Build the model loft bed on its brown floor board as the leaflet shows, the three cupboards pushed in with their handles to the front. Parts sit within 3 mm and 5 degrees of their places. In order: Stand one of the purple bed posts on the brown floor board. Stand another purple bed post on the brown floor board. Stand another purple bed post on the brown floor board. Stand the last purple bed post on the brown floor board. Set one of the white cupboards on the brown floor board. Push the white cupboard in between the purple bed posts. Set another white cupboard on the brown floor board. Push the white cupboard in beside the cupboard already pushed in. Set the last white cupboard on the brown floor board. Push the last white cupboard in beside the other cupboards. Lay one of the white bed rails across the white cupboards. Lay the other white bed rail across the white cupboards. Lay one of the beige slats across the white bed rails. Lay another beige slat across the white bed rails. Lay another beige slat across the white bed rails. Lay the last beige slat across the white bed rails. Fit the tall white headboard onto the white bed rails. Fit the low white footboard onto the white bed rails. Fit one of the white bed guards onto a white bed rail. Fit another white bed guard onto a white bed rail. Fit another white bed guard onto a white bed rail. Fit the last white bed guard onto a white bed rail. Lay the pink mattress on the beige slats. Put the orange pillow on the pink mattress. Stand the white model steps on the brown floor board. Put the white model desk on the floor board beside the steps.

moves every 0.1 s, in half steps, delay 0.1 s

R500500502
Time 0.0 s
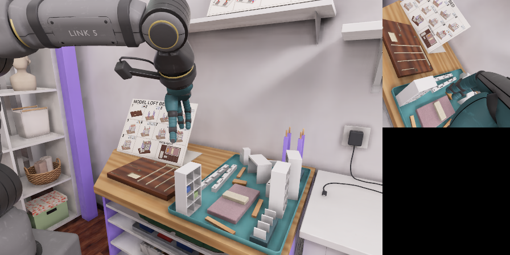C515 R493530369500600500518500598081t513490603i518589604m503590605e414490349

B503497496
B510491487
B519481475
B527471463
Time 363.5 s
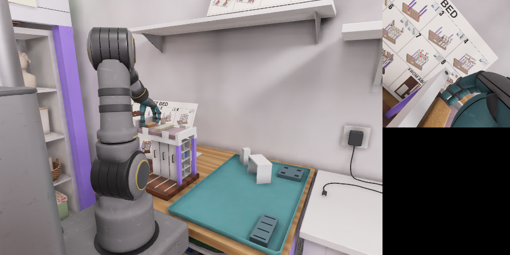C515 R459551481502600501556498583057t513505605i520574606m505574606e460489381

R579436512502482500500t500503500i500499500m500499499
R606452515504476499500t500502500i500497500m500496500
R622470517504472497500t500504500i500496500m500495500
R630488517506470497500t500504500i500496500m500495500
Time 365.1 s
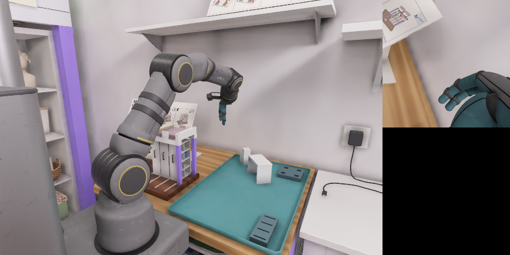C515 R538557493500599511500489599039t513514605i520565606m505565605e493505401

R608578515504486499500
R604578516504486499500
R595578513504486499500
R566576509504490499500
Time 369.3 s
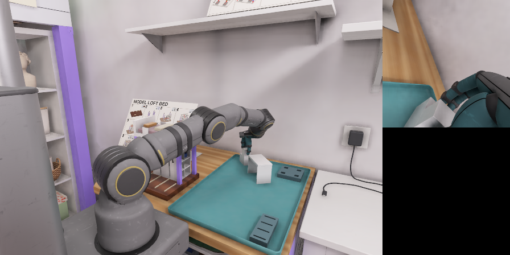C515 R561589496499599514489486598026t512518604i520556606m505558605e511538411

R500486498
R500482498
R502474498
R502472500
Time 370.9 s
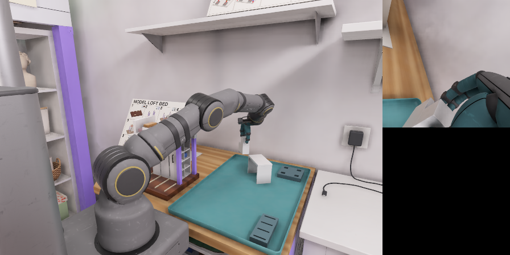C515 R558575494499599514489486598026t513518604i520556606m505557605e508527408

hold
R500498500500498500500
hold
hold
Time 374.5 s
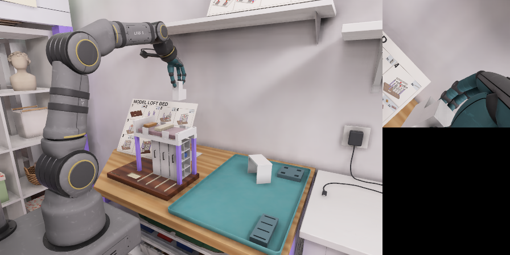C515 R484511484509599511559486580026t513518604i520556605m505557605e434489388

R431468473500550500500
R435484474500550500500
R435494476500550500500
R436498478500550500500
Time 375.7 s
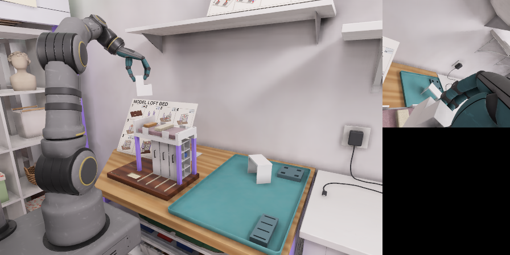C515 R452508471516599501598484509026t512518605i520556606m505557605e429490391

R455566483498550502500
R459586486498550502500
R466608487498548500500
R472624488498546500500t501504499
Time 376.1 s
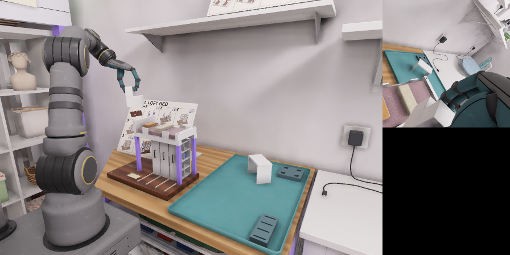C515 R444519468515599496597485480026t512518605i520556606m505557605e428491396

R478634491500544500500
R483636493500542502500
R485636492500540502500
R489638494500536502500
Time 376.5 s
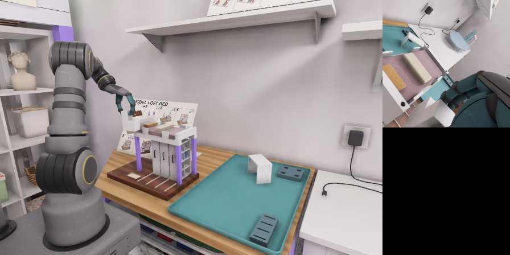C515 R439545467513599492587484453026t512519604i520556606m505557605e428494404

R495638495500526500500
R502636498500518500500
R506628499
R510616498
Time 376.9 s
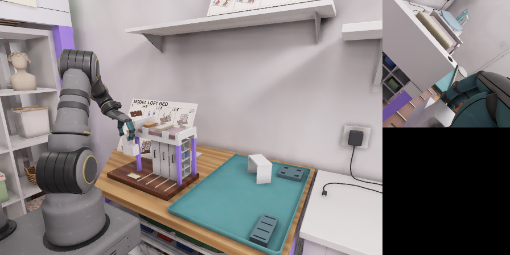C515 R439568466513599490580484443026t512519604i520556606m505557605e428499412

R508596499
R506572499
R504542499
R502520500
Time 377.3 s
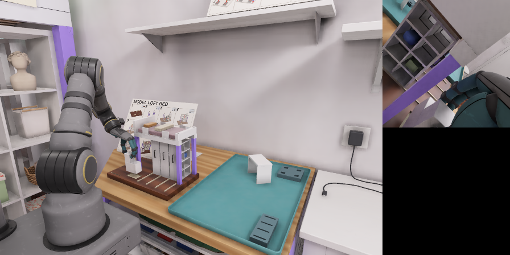C515 R439582466512599490580484442026t512519604i520556606m505557605e428502417

R502504500
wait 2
R502498500498502502500
R502500498497504505500
R504504497497504505500
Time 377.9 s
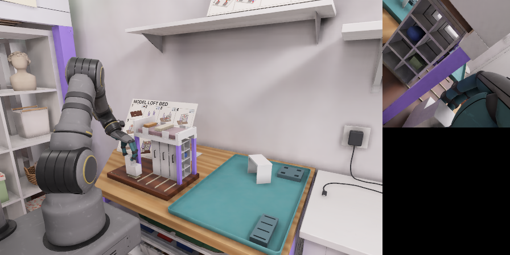C515 R439583466512599490580485442026t512519604i520556606m505557605e428502418

R504506499
R502506500
R502506500
R502508500
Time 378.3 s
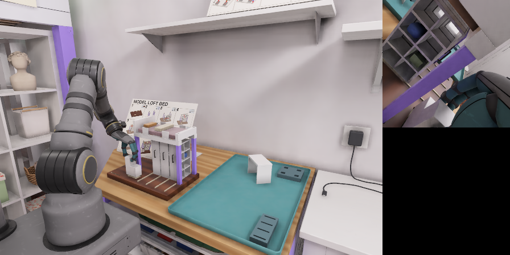C515 R440584466510599488579485441026t512519604i520556606m505557605e429503418

R502508500
R502506500
hold
hold
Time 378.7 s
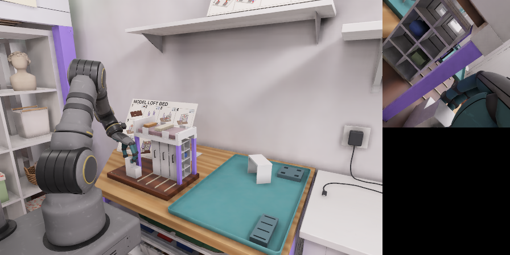C515 R440586466510599488579485441026t512519604i520556606m505557605e429503419

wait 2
R502502500
Rt501502500
Rt500501500i500499500
R500500500t500499500i500501500m500501500
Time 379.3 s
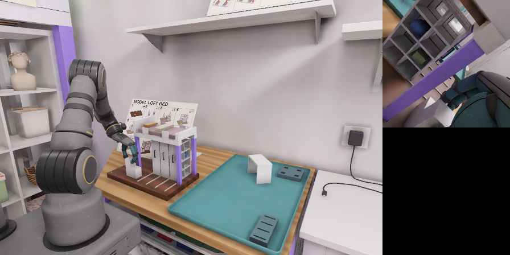C515 R440586466510599489579485441026t513518605i520556606m505557605e429504419

Rt500499500i500502500m500502500
Rt500498500i500502500m500503500
R502500498t500497500i500503500m500503500
Rt500495500i500507500m500506500
Rt500497500
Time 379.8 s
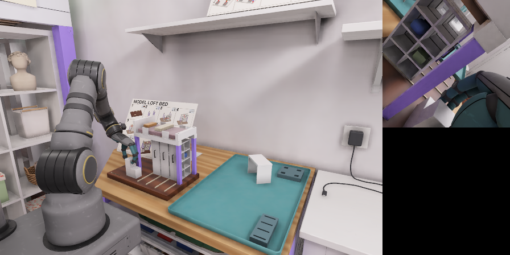C515 R439586466510599489579485441032t512515605i521559606m506561605e429504419

Rt500499500m500503500
hold
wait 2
R502476498t500496500i499505499m500505500
R502454489t500490500i499510499m500510500
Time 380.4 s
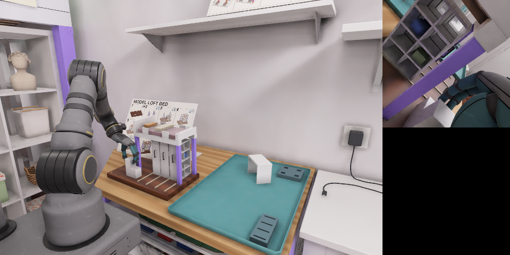C515 R439586466510599489579485441039t512514605i521565606m506565605e429503419

R506434461500496500500t500485500i500515500m500515500
R509428430500492502500t500487500i500512500m500512500
R515428404500488502500
R523432393502486502500
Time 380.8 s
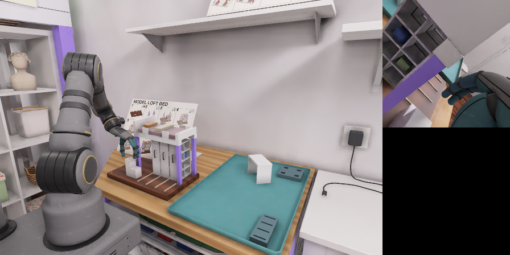C515 R440576459510599489581486443068t512499605i520580606m506579605e429495406

R544442394502484502500
R567454400502482502500
R591470414500480502500
R610482427501478504500
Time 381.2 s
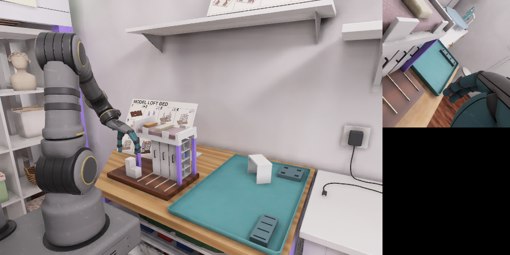C515 R448566441510599493587488451071t512497605i520581605m506581605e428488382

R623490444501478504500
R629496459501478504500
R631498473500478502500
R633500482502478502500
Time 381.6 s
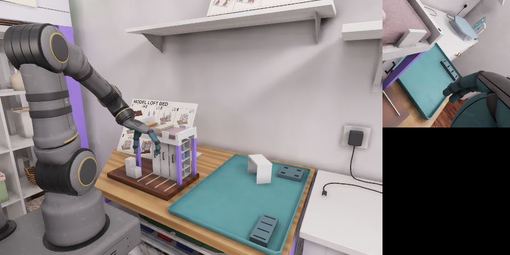C515 R465564433508600494592491461071t512497605i520581605m506581605e427488372

R635498494502478502500
R636500502502476502500
R638500514502476502500
R637500518502478502500
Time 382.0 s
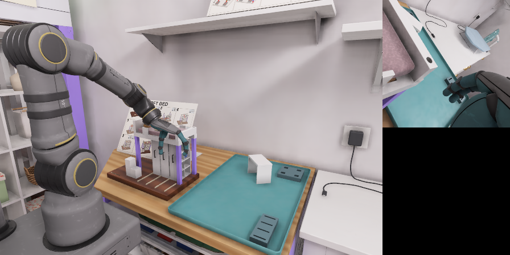C515 R487564431506600496596493473071t512497605i520581605m506581605e428488372

R636500525502478502500
R636500527502480502500
R635502533502480502500
R634504537502480502500
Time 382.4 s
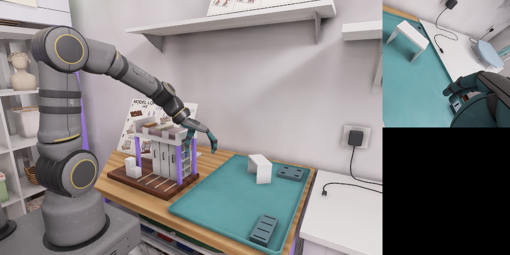C515 R513565435504600498599496487071t512497605i520581605m506581605e436489386

R631508546502480502500
R628512550502482502500
R625516557502484500500
R622518563502484500500
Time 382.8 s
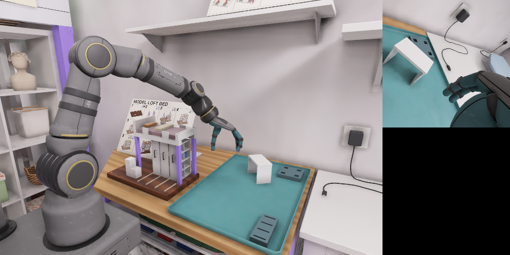C515 R534566443502600499600498498071t512497605i520581605m506581605e449495399

R617520570502484500500
R613522573502486502500
R609528573502488502500
R600534569502488502500
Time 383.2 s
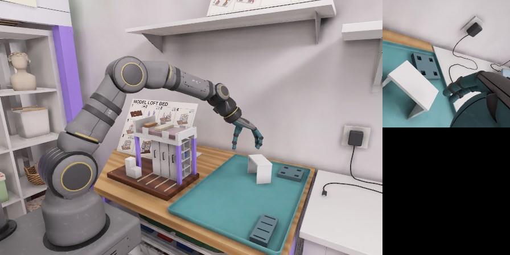C515 R553569454501600499600500506071t512497605i520581605m506581605e466510408

R575546551
R548554531502494500500
R522542513
R509522505502498498500
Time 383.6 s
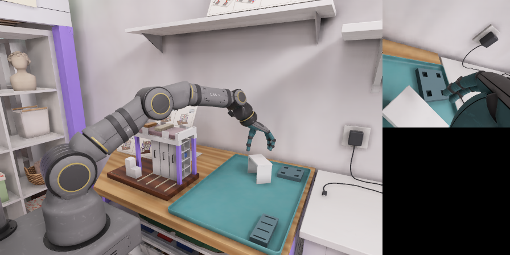C515 R565575462499600499599501511071t512497605i520581605m506581605e475523412

R502506502
hold
hold
hold
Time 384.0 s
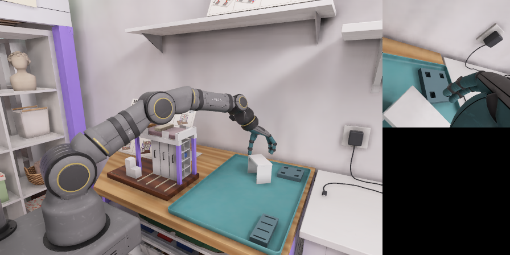C515 R566578463500600500599500512071t512497605i520581605m506581605e476525413

hold
R500514500
R500530500
R500542500
R500542500
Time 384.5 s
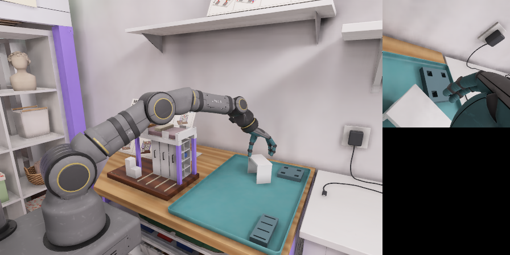C515 R566582463500600500599500512071t512497605i520581605m506581605e476526413

R500528500
hold
hold
Rt500502500i500497500m500497500
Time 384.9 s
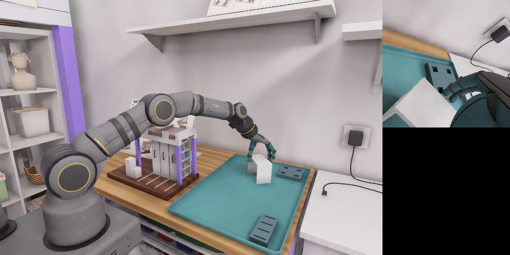C515 R566586463500600500599500512071t512497605i520581605m506581605e476527413

Rt500504500i500495500m500495500
Ri500495500
Rt500504500i500495500m500495500
Rt500504500i500495500m500495500
Rt500504500i500495500m500495500
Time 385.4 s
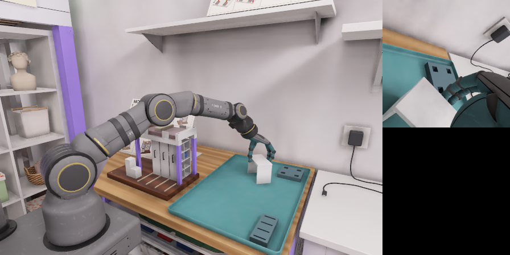C515 R566586463500600500599500512060t512502605i520575605m506575605e476527413

Rt500504500i500495500m500495500
Rt500504500i500495500m500495500
Rt500499500i501500500m500498500
Rt500502500i500499500
hold
Rt500504500
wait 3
R500498500
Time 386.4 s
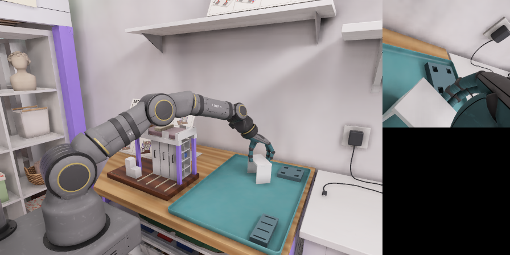C515 R566586463500600500599500512054t513504605i520570605m506570605e476527413

R500496500
R500492500
R500486498
R500480498
R500474498
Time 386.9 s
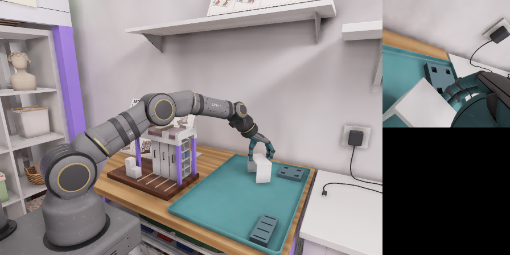C515 R566584463500600500599500512054t512504605i520570605m506570605e476526413

R500472500
R500480500
R500488500
hold
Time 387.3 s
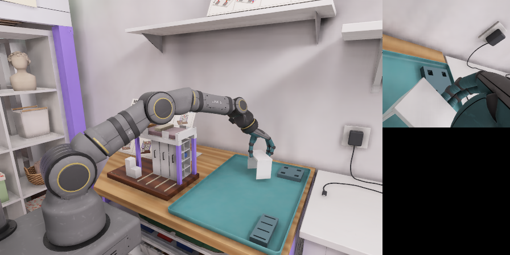C515 R566581463500600500599500511054t512504605i520570605m506570605e476525413

hold
hold
R500500500 B500501500
B496509500
B490523500
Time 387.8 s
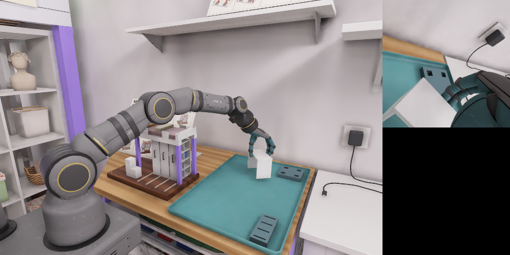C515 R566580463500600500599500512054t512504605i520570605m506570605e474525413

B484536500
B481542499
B482539499
B487529500
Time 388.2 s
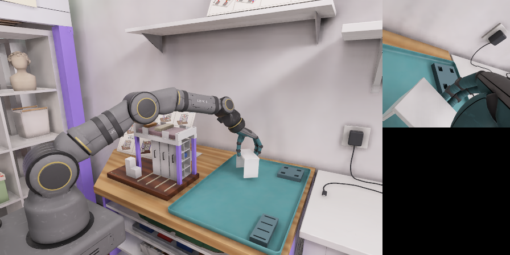C515 R552580465500600500599500512054t512504605i520570605m506570605e462525415

hold
hold
hold
hold
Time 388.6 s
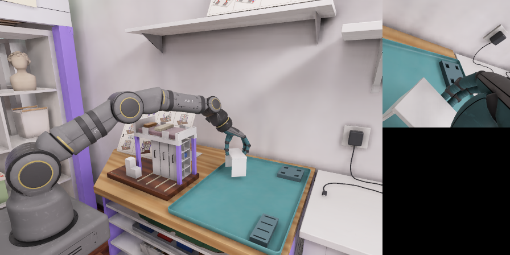C515 R545581466500600500599500511054t512504605i520570605m506570605e454525416

hold
hold
hold
R489474494500502500500
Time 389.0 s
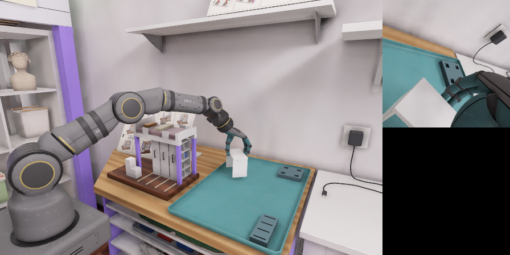C515 R544580466500600500599500511054t512504605i520570605m506570605e454525417

R476444488500504500500
R462410480500506500500
R453390473500508500500
R449380470500508500500
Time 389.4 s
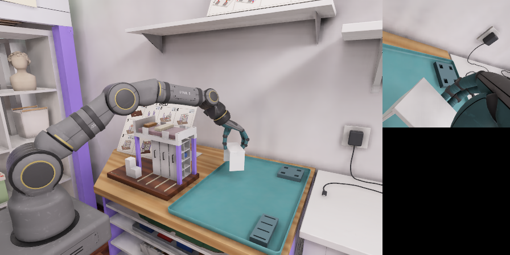C515 R539568464501600500600499509054t512504605i520570605m506570606e448516414

R447374470500510500500
R445374470498510502500
R445372470498510502500
R444372469498510502500
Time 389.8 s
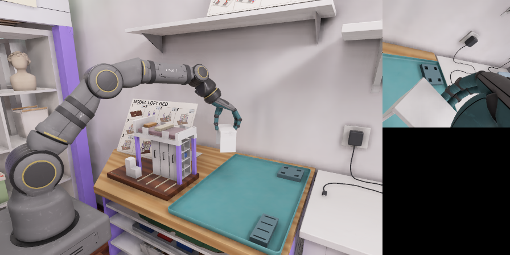C515 R530547459501600500600499503054t512504605i520570605m506570606e440505409

R443372471500510500500
R437376476500510500500
R431380485500512500500
R415394500498516502500
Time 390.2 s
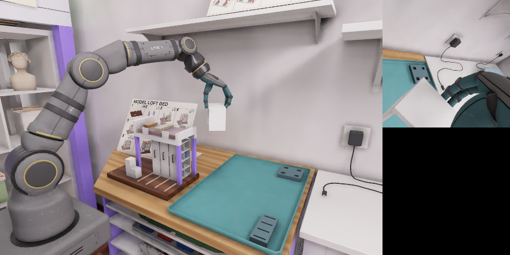C515 R519526454501600500600499497054t512504605i520570605m506570605e433499405

R401410516498520502500
R389438538498522502500
R381462554498524500500
R376484561498524500500
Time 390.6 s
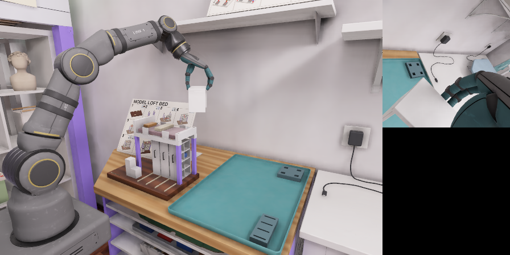C515 R502514459501600500599499485054t512504605i520570605m506570606e426497407

R374494561500524500500
R371498555500522500500
R368500548500522502500
R364500538498520502500
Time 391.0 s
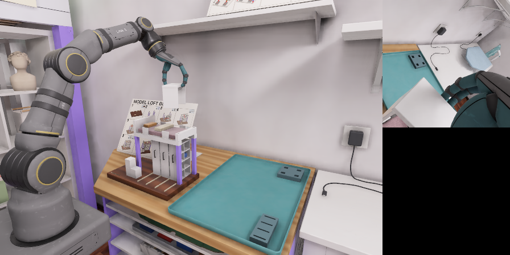C515 R480513469501600500596499472054t512504605i520570605m506570606e419496410

R363500532498520502500
R362504526498520500500
R362510524500518502500
R368528521500518502500
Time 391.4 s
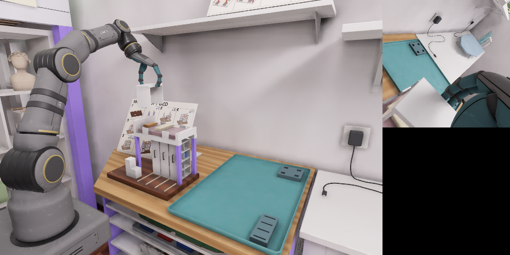C515 R456514474501600499592499461054t512504605i520570605m506570605e412496411

R375548518500518502500
R391576516498518500500
R411598512498518500500
R435616511498516502500
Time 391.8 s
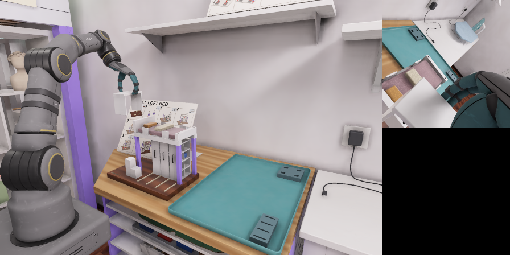C515 R437525477501600499587499451054t512504605i520570605m506570606e407496411

R453626508500514502500
R466632503500510502500
R476636502500508502500
R488638500500506502500
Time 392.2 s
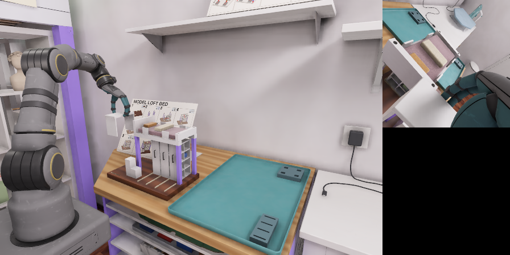C515 R429547478500600499584499445054t512504605i520570605m506570605e405496412

R498636498500506500500
R504628497
R508616497
R508594497
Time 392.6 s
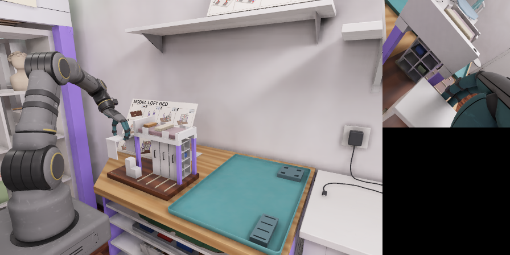C515 R429570478501600499582499443054t512504605i520570605m506570606e405499416

R506572497
R504542497
R502520500
hold
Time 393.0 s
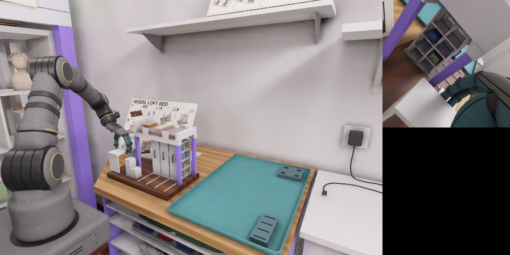C515 R430579477500600499582499443054t512504605i520570605m506570605e405501419

hold
R502498500
hold
R502500500
R502504500500500502500
R504506499
R504506499
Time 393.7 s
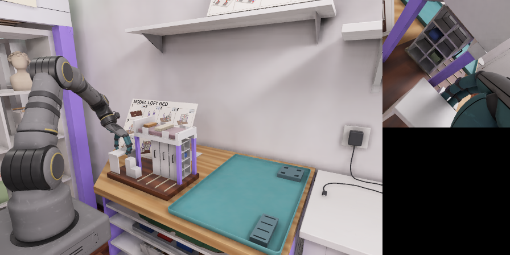C515 R430580477500600499582499443054t512504605i520570605m506570606e405501419

R502506500
R502508500
R502508500
hold
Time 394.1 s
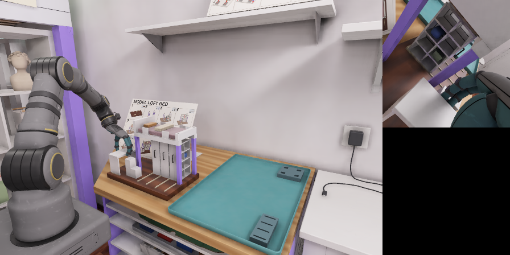C515 R430581477500600499582500443054t512504605i520570605m506570606e405501420

hold
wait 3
R500502498
R500504498t500502500
Rt500501500i500499500m500499500
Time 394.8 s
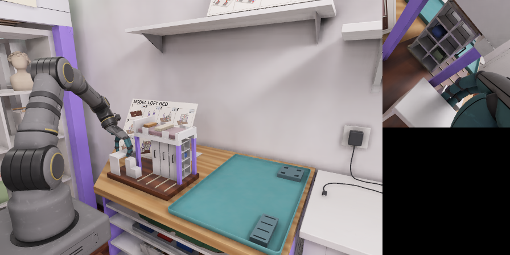C515 R430582477500600499582500443054t512504605i520570605m506570606e405501420

Rt500499500i500501500m500501500
Rt500499500i500502500m500502500
Rt500498500i500503500m500503500
Rt500497500i500503500m500503500
Rt500497500
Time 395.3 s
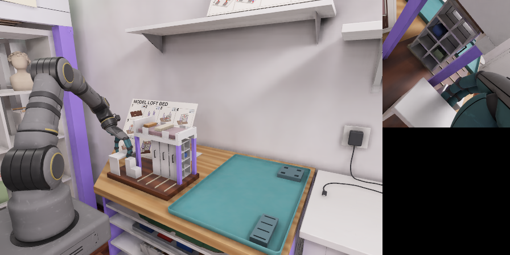C515 R430582477500600499582500443060t512501605i520574605m506574606e405501420

Rt500499500i500503500m500504500
Rt500501500i500503500
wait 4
R504500499
hold
hold
R499480492t500494500i500506500m500506500
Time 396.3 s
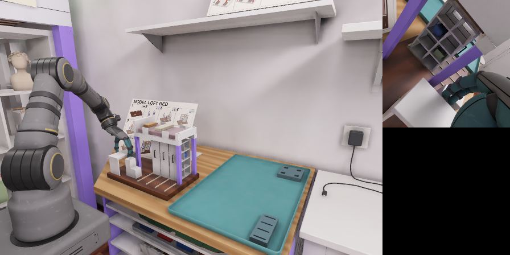C515 R430582477500600499582500443063t512502605i520577605m506577606e405501420

R491460483t500489499i500509500m500514499
R476442461t500489498i500509499m500514499
R459436438i500507499m500507500
R449434421t501497499
